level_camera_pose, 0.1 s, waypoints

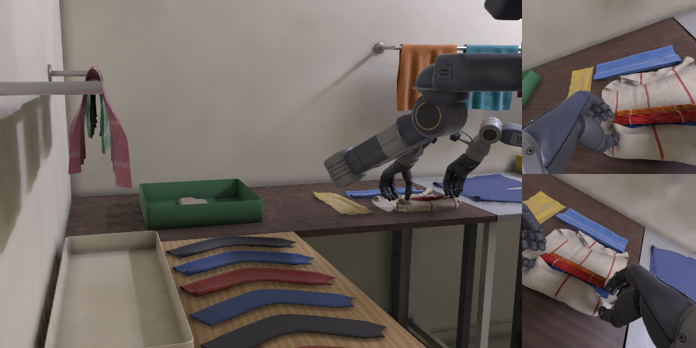R 627 418 1849, -19 96 -19, -25 14 96, 30, tips 15 24 124, 21 69 125, 4 69 125, -13 70 122, -27 72 109. L 450 421 1818, 21 98 7, 63 -8 -77, 30, tips 15 -24 124, 21 -69 125, 4 -69 125, -12 -70 122, -27 -72 109. Base. Camera 468, 0 19 98, 100 0 0
R657604712481596481475514596030t500500500i500500500m500500500r500500500l500500500 L612605704521598507563492423030t500500500i500500500m500500500r500500500l500500500 B500500500

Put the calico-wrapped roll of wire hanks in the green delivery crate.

R657607712481596481475514596031i500500501 L612608704521598507563492422029t500501500i500502500
